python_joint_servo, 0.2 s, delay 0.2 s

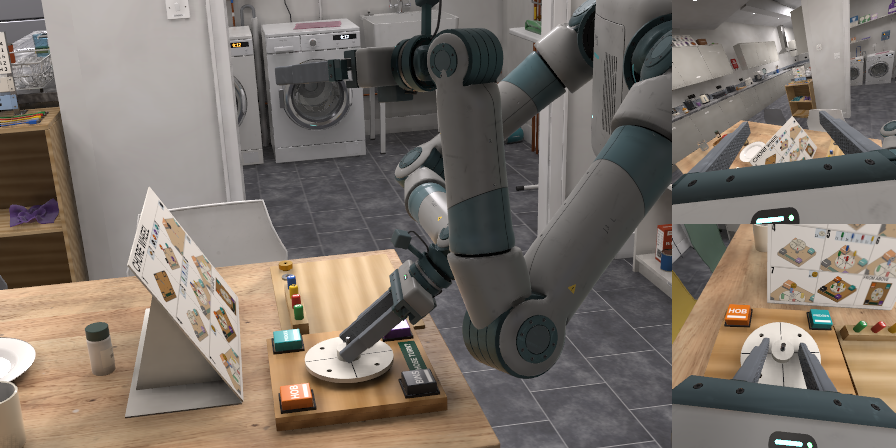R joints 53 3 -97 102 2 -96 -84, 565 118 66, 76 4 -65, 5 -100 -1, 54. L joints 40 27 12 137 -109 87 0, 573 206 539, 70 -70 -14, -71 -70 -11, 128. Torso joints 754. Base. Camera 484 1402 738, 7 -94 -33, -100 -5 -6
right.servo_j([0.920, 0.051, -1.697, 1.784, 0.043, -1.682, -1.464])
right.gripper.move(0.054)
left.servo_j([0.693, 0.472, 0.203, 2.387, -1.894, 1.521, -0.005])
left.gripper.move(0.128)
torso.move(0.754)
base.move(0.000, 0.000, 0.000)

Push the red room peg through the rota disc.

right.servo_j([0.935, 0.049, -1.683, 1.846, 0.060, -1.745, -1.472])
